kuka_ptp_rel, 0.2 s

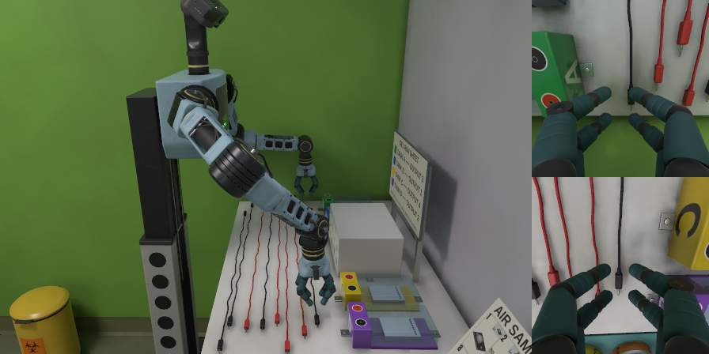R joints 67 60 -114 99 64 -46 49, 393 -298 64, 7 2 -100, 100 5 7, 20, tips 19 -18 131, 19 18 131, -19 18 131, -19 -18 131. L joints -3 36 2 87 34 -83 -5, 397 441 75, 4 3 -100, -100 4 -4, 19, tips 19 18 131, 19 -18 131, -19 -18 131, -19 18 131. Torso joints 856. Base. Camera 323 -1250 763, -6 94 -34, 100 5 -2

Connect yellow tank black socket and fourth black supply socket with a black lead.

R: PTP_REL {A1 -0.01, A2 -1.26, A3 0.32, A4 -1.55, A5 2.09, A6 -1.51, A7 -0.53}
R: GRIP(20.0)
L: PTP_REL {A1 -0.66, A2 -0.27, A3 0.45, A4 -0.73, A5 0.39, A6 0.03, A7 0.50}
L: GRIP(20.0)
